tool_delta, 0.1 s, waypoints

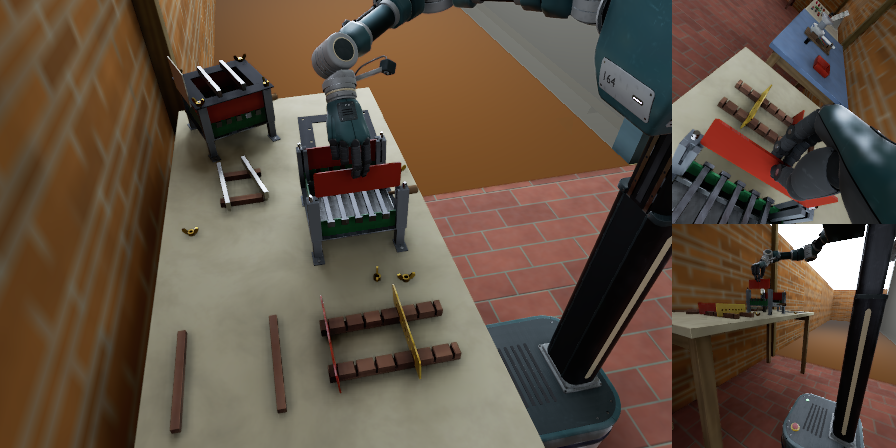R 19 569 765, 2 99 -12, 19 -12 -97, 0, tips 15 40 123, 24 52 125, 6 52 125, -10 43 56, -22 42 51. Base. Camera 1594, -3 68 73, 100 4 0

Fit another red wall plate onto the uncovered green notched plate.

R500499513500500501501t505539477i494481490m499478486r500500500l500500500 B501500500
